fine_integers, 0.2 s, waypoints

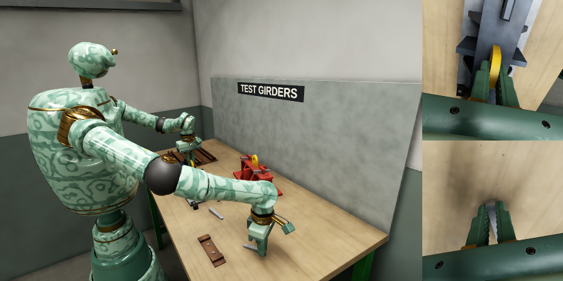R 518 -459 866, 0 0 -100, -76 -65 -1, 11. L 403 28 991, 1 0 -100, -99 -16 -1, 10. Base. Camera 238 -953 1440, 26 91 -32, 95 -30 -8
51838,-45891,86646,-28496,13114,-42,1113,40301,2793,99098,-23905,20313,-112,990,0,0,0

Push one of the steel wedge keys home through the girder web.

51930,-45901,86593,-28495,13092,-65,0,40262,2786,98756,-23877,20329,-89,0,-11,10,1
